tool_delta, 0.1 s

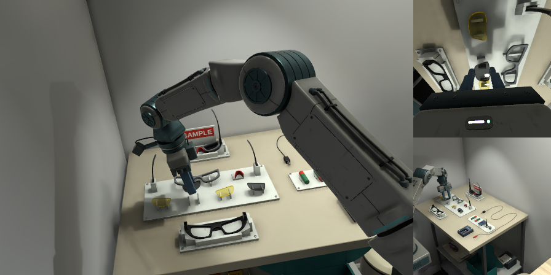R -104 554 800, 20 98 2, -12 0 99, 36. Camera 621, -5 46 88, 99 11 0

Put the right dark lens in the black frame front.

R498496501500500500497
